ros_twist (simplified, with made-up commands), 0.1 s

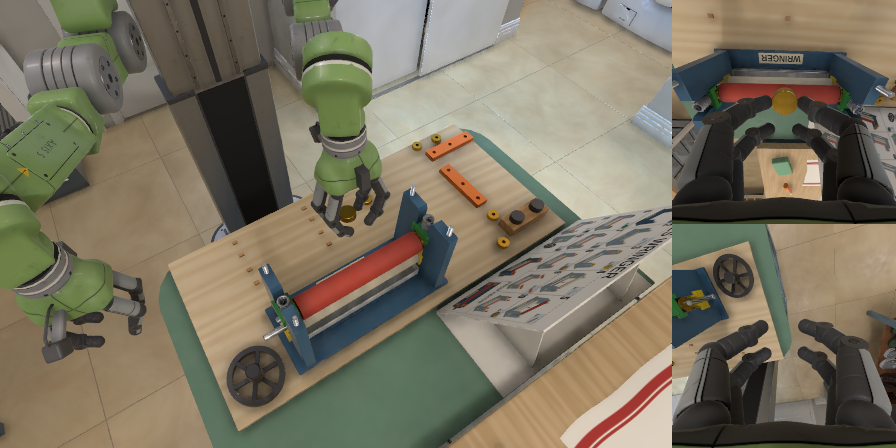R 517 -357 263, 0 0 -100, -20 -98 0, 33, tips 18 -25 147, 18 24 146, -18 24 147, -18 -24 146. L 540 21 259, 13 1 -99, -1 100 1, 26, tips 19 22 146, 18 -21 146, -18 -18 146, -18 18 146. Base. Camera 851 -181 800, -48 26 -83, 51 86 -3

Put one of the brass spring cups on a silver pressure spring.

right_twist: {linear: {x: 0.000, y: 0.000, z: 0.000}, angular: {x: 0.00, y: 0.00, z: 0.00}}
right_gripper: {position: 0.032}
right_thumb: {thumb_x: 0.000, thumb_y: 0.000, thumb_z: 0.000}
right_index: {index_x: 0.000, index_y: 0.000, index_z: 0.000}
right_middle: {middle_x: 0.000, middle_y: 0.000, middle_z: 0.000}
right_ring: {ring_x: 0.000, ring_y: 0.000, ring_z: 0.000}
left_twist: {linear: {x: 0.059, y: -0.228, z: -0.033}, angular: {x: 0.03, y: 0.11, z: 0.04}}
left_gripper: {position: 0.022}
left_thumb: {thumb_x: 0.000, thumb_y: 0.000, thumb_z: 0.000}
left_index: {index_x: 0.000, index_y: 0.000, index_z: 0.000}
left_middle: {middle_x: 0.000, middle_y: 0.000, middle_z: 0.000}
left_ring: {ring_x: 0.000, ring_y: 0.000, ring_z: 0.000}
cmd_vel: {linear: {x: 0.000, y: 0.000}, angular: {z: 0.00}}
